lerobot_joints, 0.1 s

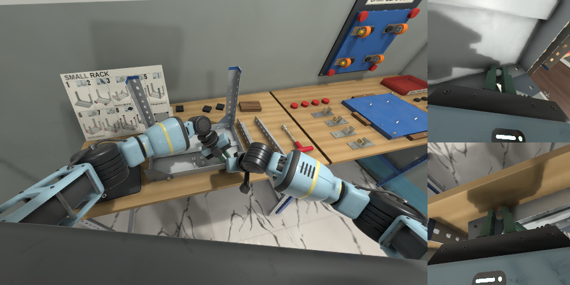R joints 65 26 -71 101 40 -71 54, 493 -39 20, 36 28 -89, -29 94 18, 18. L joints 79 13 -77 60 98 -65 -133, 523 -26 23, -17 -58 -80, 24 -81 54, 12. Torso joints 477. Base. Head 5 49. Camera 142 6 575, 66 5 -75, 8 -100 0
{"right_j1.pos": 65.3, "right_j2.pos": 25.8, "right_j3.pos": -71.3, "right_j4.pos": 100.7, "right_j5.pos": 39.8, "right_j6.pos": -70.9, "right_j7.pos": 54.1, "right_grip.pos": 16, "left_j1.pos": 78.6, "left_j2.pos": 12.6, "left_j3.pos": -77.5, "left_j4.pos": 60.4, "left_j5.pos": 98.1, "left_j6.pos": -65.0, "left_j7.pos": -132.7, "left_grip.pos": 11, "t1.pos": 477.2, "forward.pos": 0.0, "left.pos": 0.0, "turn_left.pos": 0.0, "pan.pos": 4.6, "tilt.pos": 48.7}

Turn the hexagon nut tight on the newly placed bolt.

{"right_j1.pos": 72.3, "right_j2.pos": 14.9, "right_j3.pos": -83.1, "right_j4.pos": 96.2, "right_j5.pos": 27.1, "right_j6.pos": -91.8, "right_j7.pos": 57.4, "right_grip.pos": 25, "left_j1.pos": 78.5, "left_j2.pos": 12.4, "left_j3.pos": -77.5, "left_j4.pos": 60.4, "left_j5.pos": 98.3, "left_j6.pos": -65.2, "left_j7.pos": -133.0, "left_grip.pos": 2, "t1.pos": 477.1, "forward.pos": -0.1, "left.pos": 0.0, "turn_left.pos": 0.0, "pan.pos": 4.7, "tilt.pos": 48.7}
